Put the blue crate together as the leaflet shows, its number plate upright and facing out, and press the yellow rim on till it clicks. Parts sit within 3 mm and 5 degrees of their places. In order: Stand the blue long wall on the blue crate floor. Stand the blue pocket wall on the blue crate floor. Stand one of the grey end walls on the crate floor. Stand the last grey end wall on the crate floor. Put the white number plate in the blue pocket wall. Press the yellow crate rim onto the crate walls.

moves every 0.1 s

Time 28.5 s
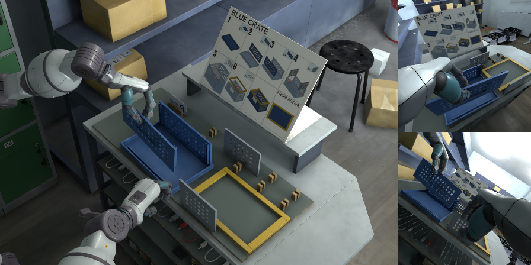C545 R468798479528587541550450571028t521534653i530582655m506582655e413754327 L452782551517592465417494445000t523452653i531431652m505433651e325789590

L493534496
L496529497
L497523497
L498514499
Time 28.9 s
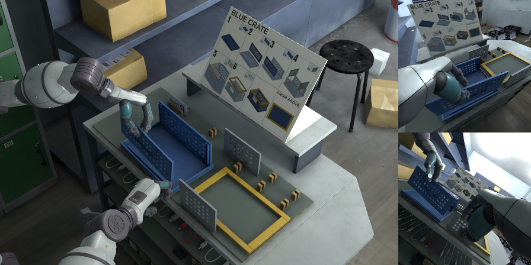C545 R468798479528587541550450571028t521534653i530582655m506582655e413754327 L449796549516592464417494445000t523452653i531431652m505433651e318792587

hold
hold
L500500500
hold
hold
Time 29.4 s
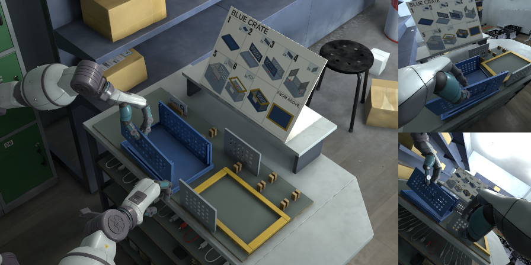C545 R468798479528587541550450571028t521534653i530582655m506582655e413754327 L449797549516592464417494445000t523452653i531431652m505433651e317793587

L500504499501500500500
L500508499
L500510500
L500507501500499499500
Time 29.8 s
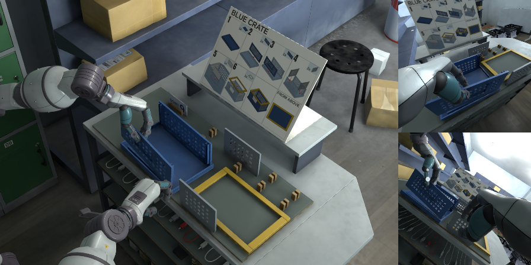C545 R468798479528587541550450571028t521534653i530582655m506582655e413754327 L449800549516592465417494445000t523452653i531431652m505433651e316793586

L499504500
L498502498
L498500498
L498500498
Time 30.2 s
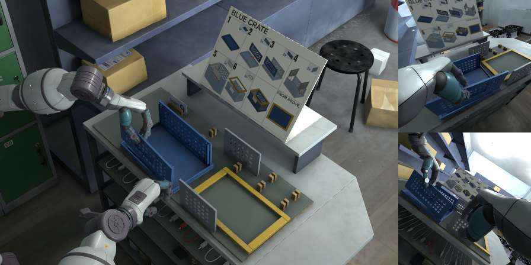C545 R468798479528587541550450571028t521534653i530582655m506582655e413754327 L449801549517592465417495444000t523452653i531431652m505433651e315794585

L499502499
L500504500
L500506501
L500506501499500499500
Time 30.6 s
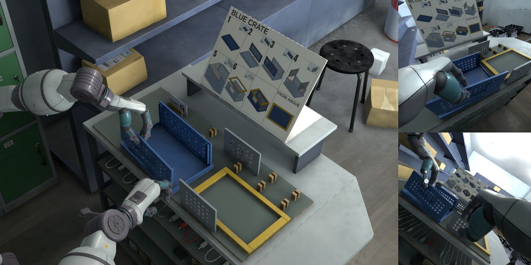C545 R468798479528587541550450571028t521534653i530582655m506582655e413754327 L449803548517592465417495444000t523452653i531431652m505433651e314795585

L499507502498500498500
L498507503497500497500
L497507504497500497500
L497508503497500498500
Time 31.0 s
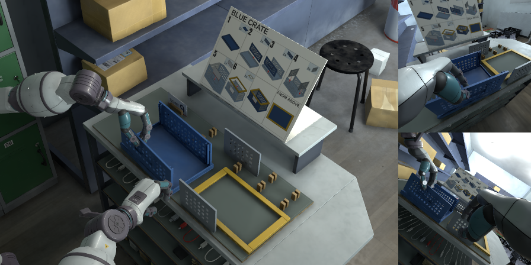C545 R468798479528587541550450571028t521534653i530582655m506582655e413754327 L448806549520591463417495445000t523452653i531431652m505433651e310795584

L498507503497500498500
L499506503497500498500
L498506503498500498500e490499502
L498505502498500498500
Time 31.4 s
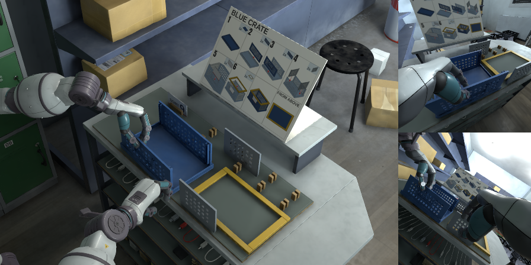C545 R468798479528587541550450571028t521534653i530582655m506582655e413754327 L448808550522589460417495445000t523452653i531431652m505433651e306796584

hold
hold
L500502500
hold
hold
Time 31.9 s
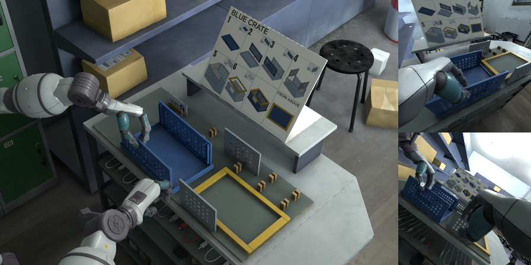C545 R468798479528587541550450571028t521534653i530582655m506582655e413754327 L447809550523588458417496445000t523452653i531431652m505433651e305795584

R502499501499500500500 L500501500t500492497i500505498m501502499
R504499503498501500500 Lt499500500i500501500m500501500
R507498504496502500500 Lt500501500i500499500m500499500
R508498505495503501500 L500499500
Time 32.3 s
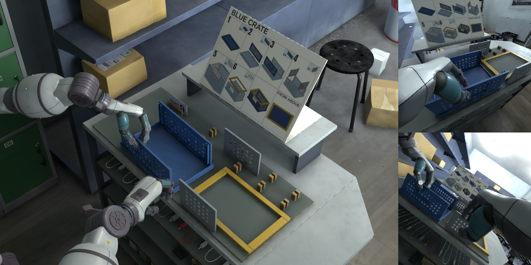C545 R470798480529588537551453572028t521534653i530582655m506582655e416754328 L447809551523588458417496445004t523455653i531430652m505432651e305795584

R511497507493503501500 L500496500t500500499i500499500m500498500
R512497508492504502500 L500491500i500498500
R514496509491504501500 L500480500t500505500i500494500m500495500
R515496509490505501500 L498472502501500499500t499512500i500487501m500490501
